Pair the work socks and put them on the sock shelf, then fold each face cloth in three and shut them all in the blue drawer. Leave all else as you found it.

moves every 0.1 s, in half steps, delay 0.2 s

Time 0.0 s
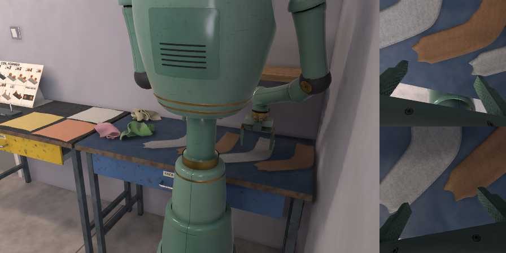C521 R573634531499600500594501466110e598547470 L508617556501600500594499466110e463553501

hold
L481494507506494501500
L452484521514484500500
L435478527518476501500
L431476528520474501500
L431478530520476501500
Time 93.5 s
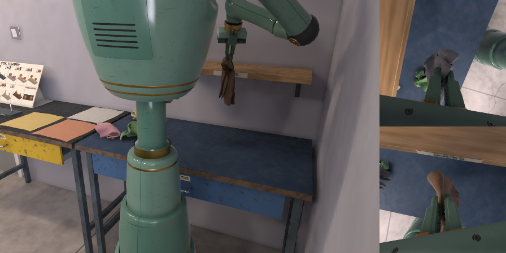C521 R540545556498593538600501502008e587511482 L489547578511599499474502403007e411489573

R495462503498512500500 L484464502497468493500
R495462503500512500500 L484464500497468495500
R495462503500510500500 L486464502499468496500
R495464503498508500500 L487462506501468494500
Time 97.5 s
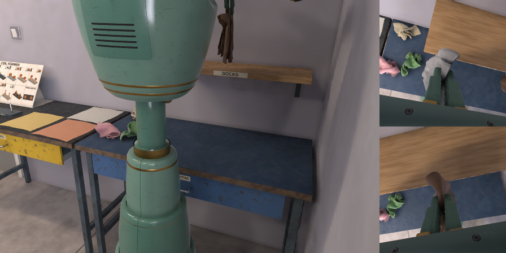C521 R542502568514592538594500466008e588479507 L477502590516590540594498466007e397456574

R587504515499502494500e512520473 L574500519499502494500
R583502516499504494500e507520479 L572502518499504494500
R583502516499504494500e507516481 L572502520499504494500
R587502515499502494500e507514483 L574502521499502494500
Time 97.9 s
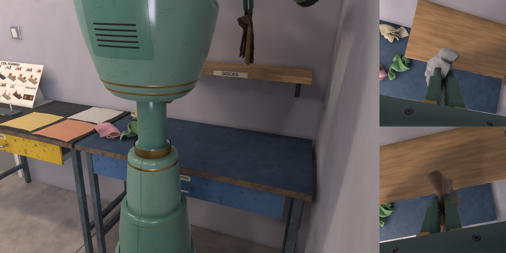C521 R562503571517592536594496465008e592483500 L495503595520590538593495464007e411458576

R589502515499502494500 L574504521501502494500
R589502515499504494500 L574502519501502494500
R587502515499504494500 L572502518499502494500
R585502516501502494500 L570502518499504494500
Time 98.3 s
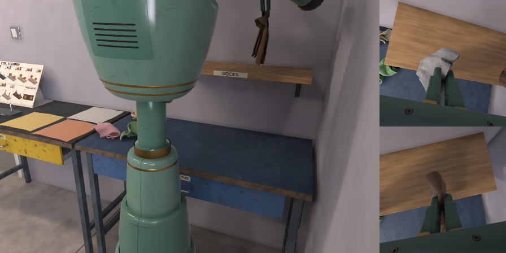C521 R582504575521591534593492463008e593486496 L511504600524590537592491462007e425461576

R585502516501502494500 L572500520501504492500
R585502514499502494500 L576500521501502492500
R587502515499504492500 L576502521499502494500
R581506516 L570504520499502494500
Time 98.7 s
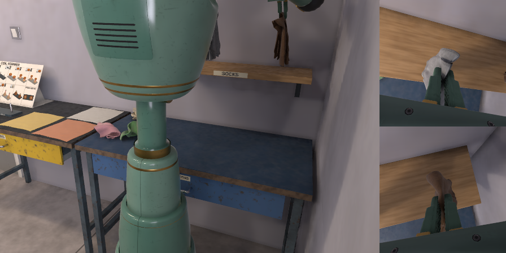C521 R601505579525591533592488462008e593487496 L527505604528589535591487460007e440463572

R546514515501502494500 L540514518501502494500
R508524511499502494500 L508526515501502494500
R488528512499502494500 L492530515501502494500
R482530514501502494500 L486532516501502494500
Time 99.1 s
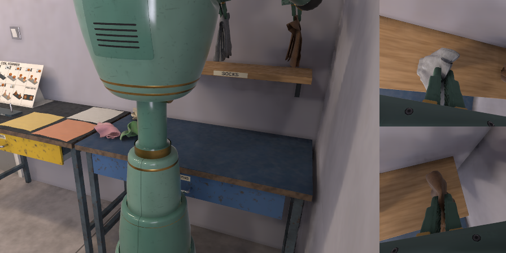C521 R615508582529590531590484460008e592486498 L539508608532589533590483459007e454465566

R476536513499502494500 L480534515499504494500
R468540514499504494500 L472538514497504493500
R463538515499504492500 L466538513497504492500
R462536515499502492500 L462538515499502492500
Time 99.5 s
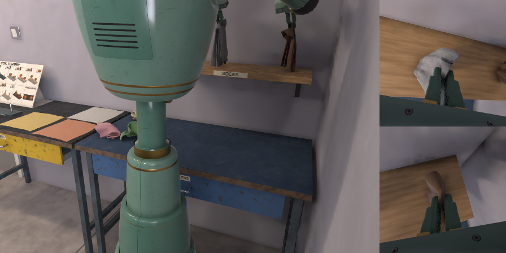C521 R611516585534589529589480459008e590489499 L535516612536588532588479457007e450470568

R462538513497502493500 L462538515497502493500
R464538513497504493500 L464538513497504493500
R466540513499504492500 L466538513497504493500
R464540513499504492500 L463540515497504493500
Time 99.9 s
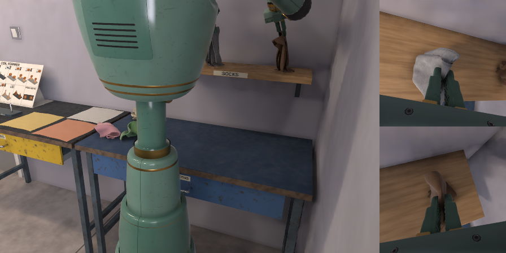C521 R603524588539588527587474457008e586494502 L527524615542586530586473456007e440477571

R464538513499504494500 L463538515497504492500
R464538513499502494500 L461536517497504492500
R464538513497502492500 L462538515497504493500
R463536515497504492500 L463538515499502494500
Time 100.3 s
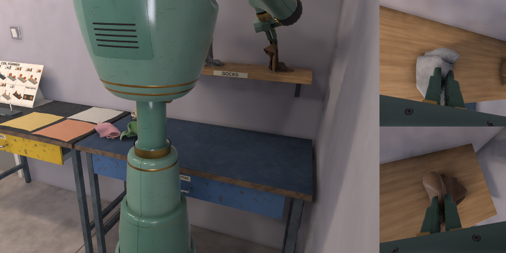C521 R595534591545586525584469455008e581498506 L520533619547584526583468454007e430484572

R463536515499504494500 L465538515499502494500
R462538513499502494500 L465538517497504493500
R464536513499502494500 L463538517497504492500
R464536513499504494500 L463538515497504492500
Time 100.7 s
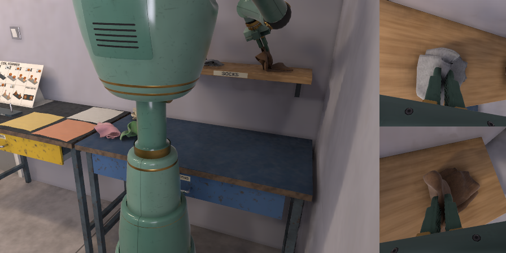C521 R587542595550584522581464453008e574501511 L512542622552582524580463452007e423490572

R462536513497504492500 L464536511499504494500
R462538513497502492500 L466536511499502494500
R463538515499502494500 L466538513497502493500
R468534514499504494495 L468536514497504493500
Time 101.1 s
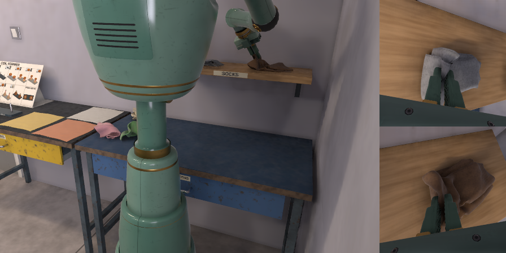C521 R579551598556581519577458452008e565504515 L504550625557580521576458451007e417496570

R479520507 L480522509
L493506503500500498500
hold
hold
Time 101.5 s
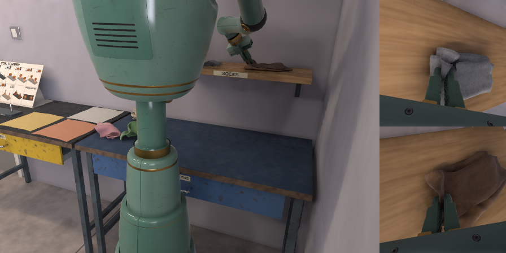C521 R573557600559579517575455451006e556504520 L498557628560578518574455450007e415500568

hold
hold
hold
hold
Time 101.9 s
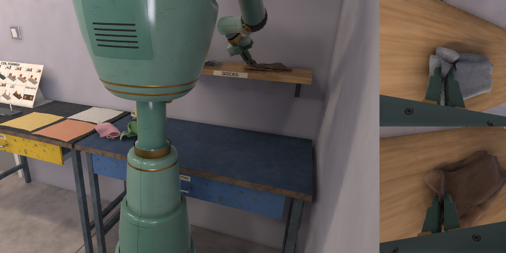C521 R574557600558579518575456451006e556504520 L499557628560577519574455450007e415500568

hold
R500500500500500498533 L500498498500500500531
hold
R498498498500500500500
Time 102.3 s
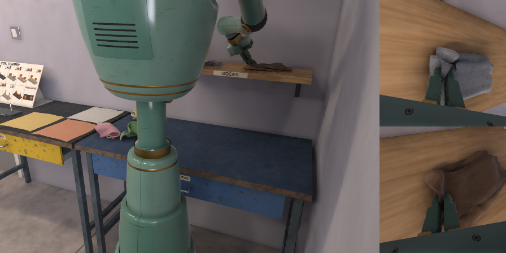C521 R574557600559579518575455451006e556504520 L499557628560578519574455450008e415500568

R500498498
hold
hold
hold
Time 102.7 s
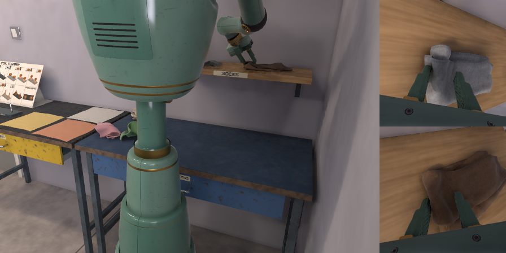C521 R574557600559579518575455451039e556504520 L499557628560578519574454450038e415500568

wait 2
R487480494 L487484494e477488505
R473462490 L473468488
R467456491 L465458489
R467458491 L465460489
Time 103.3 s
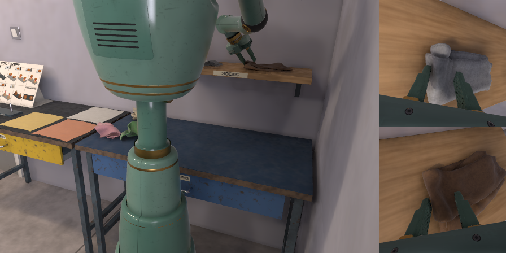C521 R572554600559579518575455451039e556504519 L497554627560578519574455450038e413499569

R469458491 L467460489
R471460488500500502500 L470460486
R476468468501496508500e517518480 L473466466501498508500
R483476449504494515500 L474474444504494517500
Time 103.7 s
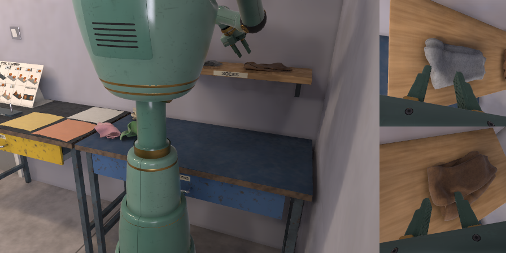C521 R564545598558579518575456451039e556505519 L489546625560577519574455450038e402495569

R486480439505492519500 L477478434505490521500
R489480438505492519500 L479478432505490521500
R488480440505492519500 L477482432503490521500
R486480439503490521500e523530453 L475484434503492521500
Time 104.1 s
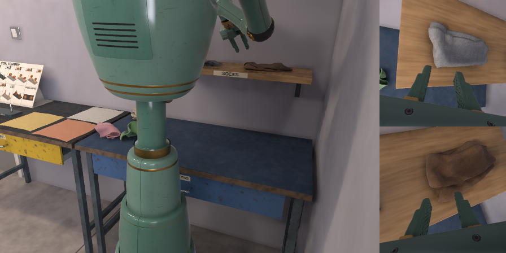C521 R560539587548585524582467454039e561512511 L484540613549583525581466453038e393490569

R485480439503490521500 L477484434503492521500
R484482443503492519500e524514459 L481482437503492519500
R489488464503496510500e520502477 L490488460502494512500
R496496487 L498496486
